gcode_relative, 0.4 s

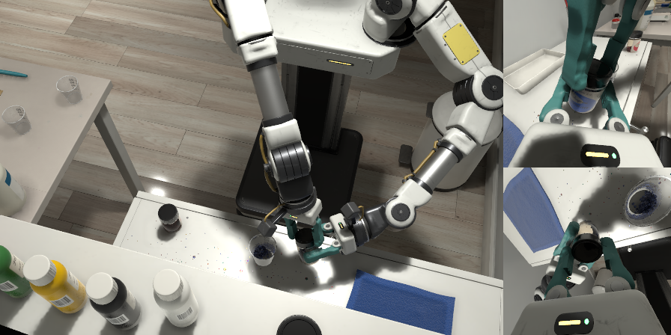R 556 102 122, 26 26 -93, -17 -93 -31, 40. L 567 110 91, 54 -83 -14, -81 -46 -36, 39. Camera 951 138 1029, -49 -17 -86, -28 96 -3

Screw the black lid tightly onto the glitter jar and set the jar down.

T1 G91 G1 X0.0 Y0.4 Z0.1 A1.1 B0.8 C-3.6 S30.9
T2 G91 G1 X0.0 Y0.0 Z0.0 A0.0 B0.0 C0.0 S1.0
